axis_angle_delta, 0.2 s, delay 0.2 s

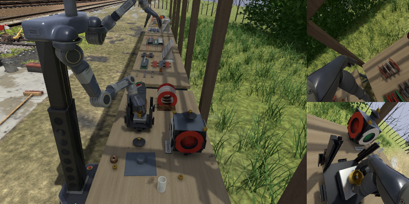R 394 63 102, 0 0 -100, 66 -75 0, 42, tips 15 19 124, 24 76 126, 6 77 125, -10 42 56, -22 42 51. L 446 518 617, 0 0 -100, -100 0 0, 96, tips 15 12 123, 21 -106 124, 4 -106 125, -13 -107 122, -28 -104 102. Base. Camera 480 -1100 841, 0 87 -48, 100 2 5

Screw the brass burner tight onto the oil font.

right position: 0.0 0.0 0.0; gripper: 5.3; thumb: -0.1 -0.7 0.0; index: 0.0 0.7 0.0; middle: 0.0 0.6 0.0; ring: 0.0 -0.1 0.1; little: 0.0 0.0 0.0
left position: 0.0 0.1 0.0
base: 0.0 0.0 0.0
